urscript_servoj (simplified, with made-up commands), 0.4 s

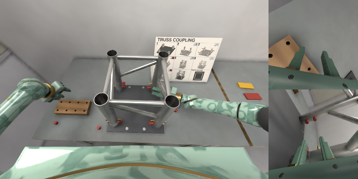R joints 48 46 -94 80 16 45 109, 457 -123 95, 42 90 -11, 17 4 98, 31. L joints 1 53 -9 107 63 -77 86, 440 419 97, 45 1 -89, 61 -73 30, 42. Torso joints 392. Base. Head 0 57. Camera 118 0 635, 54 0 -84, 0 -100 0
right: servoj([0.8325, 0.8047, -1.6385, 1.3932, 0.2846, 0.7768, 1.9073])
right: rq_move(183)
left: servoj([0.0193, 0.9283, -0.1513, 1.8722, 1.1038, -1.3443, 1.5006])
left: rq_move(158)
set_torso([0.392])
set_base([0.000, 0.000, 0.0000])
set_head([0.0015, 0.9956])

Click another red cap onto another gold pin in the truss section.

right: servoj([0.8867, 0.8799, -1.7219, 1.2946, 0.1164, 1.0219, 1.9517])
left: servoj([-0.2505, 1.0652, -0.0218, 1.8626, 0.8113, -1.1205, 1.3232])
set_base([0.000, 0.000, -0.0007])
